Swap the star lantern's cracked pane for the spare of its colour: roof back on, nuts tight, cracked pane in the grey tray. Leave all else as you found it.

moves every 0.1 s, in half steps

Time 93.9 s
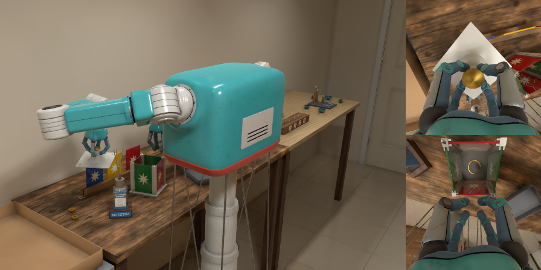C520 R458661653500600499587501549024t500481623i519500623m500519623r481500623e504612711 L399658631487596526507475596024t500517621i518500621m500481621r482500621e394601546

R502520499 Li483498491r518498490
R502538499503500501500 Li483498490r518498490
R502552499 Li483498490r518498490
R502556499 Li483498490r518498490
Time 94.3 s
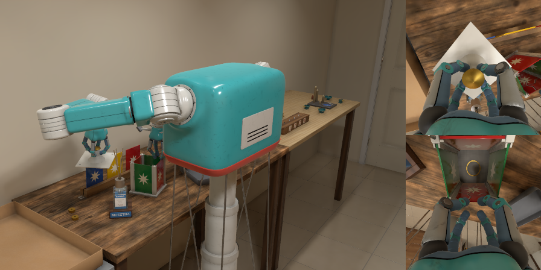C520 R458671653500600500587500549024t500481623i519500623m500519623r481500623e505616710 L399658631487596526507475596024t500517621i518500621m500481621r482500621e394601546

R502552499502498499500 Li483498491r518498490
R502540499 Li483498491r518498490
R502526499501500502500t500503500i496500500m500495500r505500500 Li483498491r518498490
R502514499t500504500i495500500 Lt500492496i483498491r518498490
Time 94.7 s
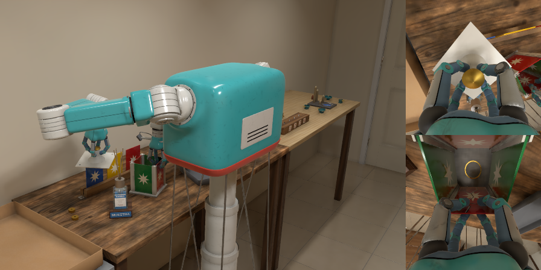C520 R458679653500600501587499550021t500482623i518500623m500517624r482500623e506620708 L399658631487596526507475596024t500517621i518500621m500481621r482500621e394601546

R502504499i495500500m500494500r505500500 Li483498491r518498490
Rt500504501i494500500m500494500r506500500 Li483498491r518498490
Rt500504501i494500500m500494500r506500500 Li483498491r518498490
Rt500505500i494500500m500494500r506500500 Li483498491r518498490
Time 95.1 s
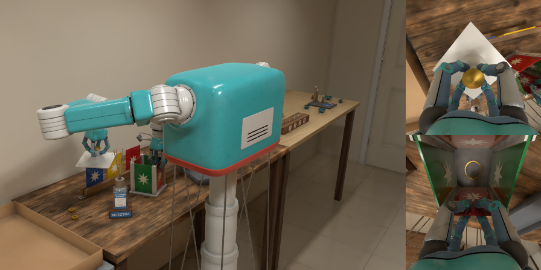C520 R458680653500600501587500550010t500487624i512500624m500511624r489500624e506621708 L399658631487596526507475596024t500517621i518500621m500481621r482500621e394601546

Rt500506499i494500499m500494499r506500499 Li483498491r518498490
R502498499t500506499i498500499r506500499 Li483497491r518497490
Rt500503498i494500497m500494497r506500497 Li483497491r518497490
Rt500508495i486500492m500485491r514500492 Li483497491m499520489r518497490
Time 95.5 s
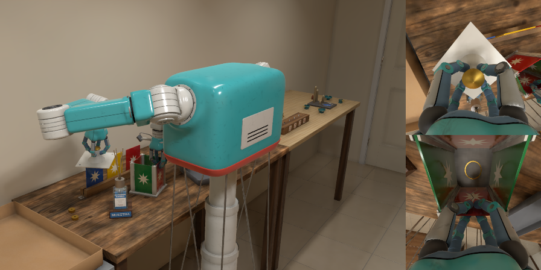C520 R458680653500600501587500550005t500490623i510500624m500509624r491500624e506621708 L399658631487596526507475596024t500517621i518500621m500481621r482500621e394601546

R502492499t500513491i478500486m500478485r521500485 Li483497491r518497490
R502484499t500515490i477500484m500477483r522500484 Li483497491r518497490
R502468499t500514491i478500485m500478484 Lt500492497i483497491r518497490
R502454499m500478485 Li483497491r518497490
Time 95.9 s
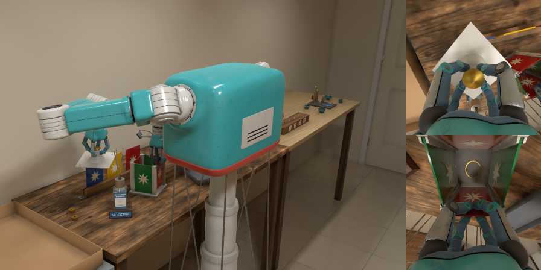C520 R458675653500600501587500550002t500492622i508500623m500507623r493500622e506619709 L399658631487596526507475596024t500518621i518500621m500481621r482500621e394601546

R502436499t500513492 Li483497491r518497490
R500418500 Li483497491r518497490
R502398499 Li483497491r518497490
R504388502500496500500 Li483497491r518497490
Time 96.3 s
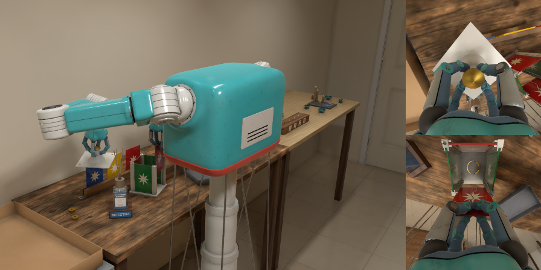C520 R458656653500600501587500550002t500492622i508500623m500507623r493500622e503611711 L399658631487596526507475596024t500518621i518500621m500481621r482500621e394601546

R515392512499482498500e493424523 Li483497491r518497490
R528404523496464498500e509424534 Li483497491r518497490
R548432543492440498500e544458553 Li483497491r518497490
R564466562487416498500 Li483497491m499520489r518497490
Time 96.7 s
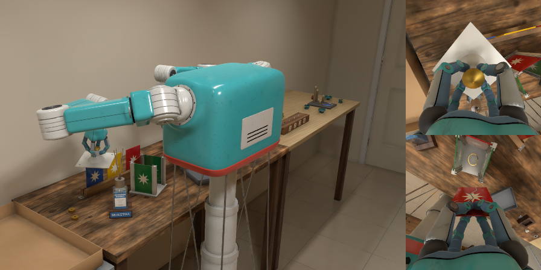C520 R466639660501600497564502577002t500492622i508500623m500507623r493500622e506597719 L399658631487596526507475596024t500518621i518500621m500481621r482500621e394601546

R575498572480404498500 Li483497491m499520489r518497490
R576518573473400498500 Li483497491m499520489r518497490
R569536566469404500500 Li483497491m499520489r518497490
R562546558467408504500 Li483497491m499520489r518497490
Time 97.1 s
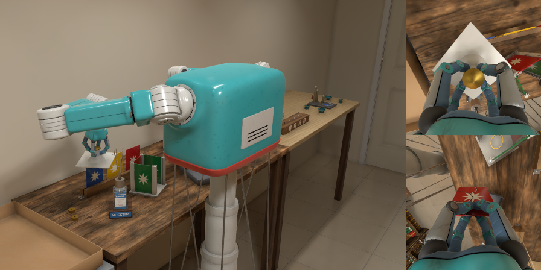C520 R482645676511597479497521598002t500492622i508500623m500507623r493500622e529602732 L400658631487596526507475596024t500518621i518500621m500481621r482500621e394601546

R558554556465410508500 Li483497491m499520489r518497489
R557560554462410511500 Li483497491m499520489r519497489
R556564553463412516500 Li483497491m499520489r518497490
R553562552464414522500 Li483497491m499520489r518497490
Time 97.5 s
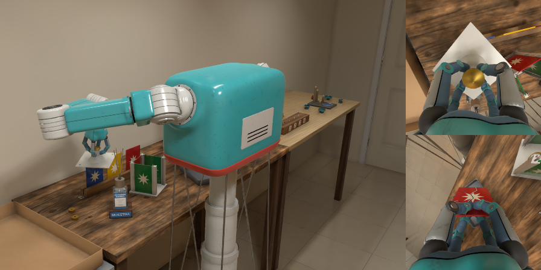C520 R494658688521590463437542566002t500492622i508500623m500507623r493500622e549610735 L400658631487596526507475596024t500518621i518500621m500481621r482500621e394601546

R551556548468422524500 Li483497491m499520489r518497490
R545550543472432524500 Li483497491m499520489r518497490
R535538530480448521500 Li483497491m499520489r518497490
R520522518488466515500 Li483497491m499520489r518497490
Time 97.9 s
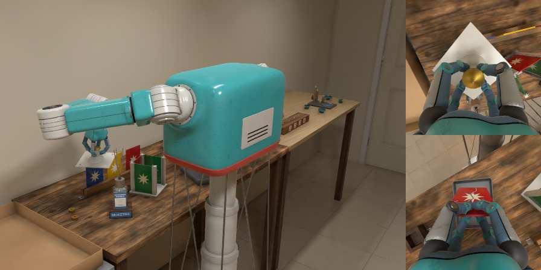C520 R503669696525587457410537522002t500492622i508500623m500507623r493500622e560613734 L400658631487596526507475596024t500518621i518500621m500481621r482500621e394601546

R510508508495482508500 Li483496491m499520489r518497490
R504502502 Li483496491m499520489r518497490
R503498501 Li483496491m499520489r518497490
Li483496491m499520489r518496490
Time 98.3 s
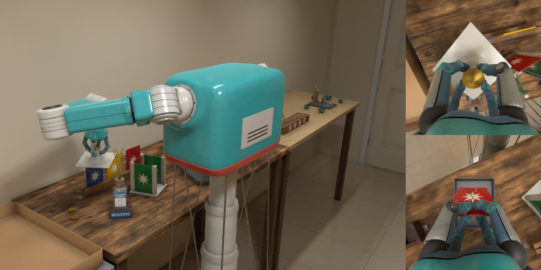C520 R503670697525587457408535517002t500492622i508500623m500507623r493500622e561614734 L399658631487596526507475596024t500518621i518500621m500481621r482500621e394601546

Li483496491r518496489
R502502496 Li483496491r518496489
R501512494497500499500 Li483496491r518496489
R504526491494500499500 Li483496491r518496490
